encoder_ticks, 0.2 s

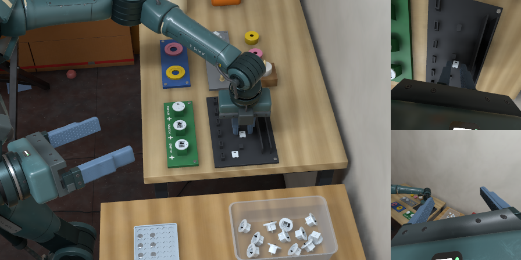R joints 56 74 -11 140 -104 50 15, 401 -185 1280, 81 58 -7, 56 -74 37, 110. L joints 79 30 -91 62 -102 85 131, 579 252 833, -2 14 -99, 99 12 0, 22. Torso joints 374. Base. Camera 592 -748 1946, -8 66 -75, 100 9 -3
2680,2889,1922,3640,863,2622,2214,110,2945,2385,1012,2750,890,3014,3534,22,374,0,0,2048

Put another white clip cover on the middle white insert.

2680,2889,1922,3640,863,2622,2214,110,2933,2377,1011,2733,891,3006,3536,22,374,0,0,2048
